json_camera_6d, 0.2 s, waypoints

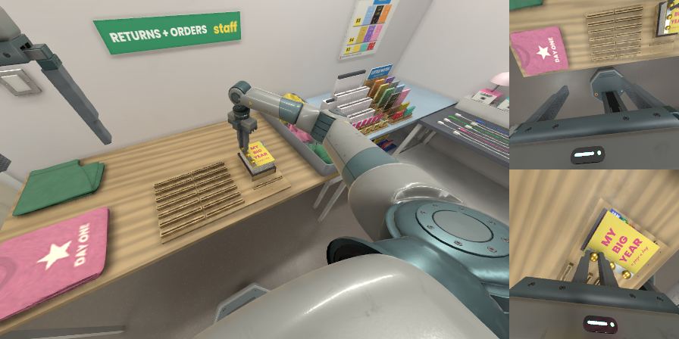R -53 -110 820, 0 66 75, 76 49 -42, 20. L -325 -36 275, 0 66 75, 89 -35 31, 128. Base. Camera 1463, 0 -66 -75
{"right": {"position": [-0.053, -0.110, 0.820], "rotation": [0.645, -0.572, 0.506, 0.764, 0.486, -0.424], "gripper": 0.020}, "left": {"position": [-0.325, -0.036, 0.275], "rotation": [-0.463, -0.664, 0.588, 0.886, -0.345, 0.308], "gripper": 0.128}, "base": [0.000, 0.000, 0.000]}

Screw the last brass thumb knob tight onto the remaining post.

{"right": {"position": [-0.053, -0.108, 0.819], "rotation": [0.977, -0.155, 0.146, 0.213, 0.729, -0.651], "gripper": 0.015}, "left": {"position": [-0.325, -0.035, 0.275], "rotation": [-0.463, -0.664, 0.587, 0.886, -0.345, 0.308], "gripper": 0.128}, "base": [0.000, 0.000, 0.000]}
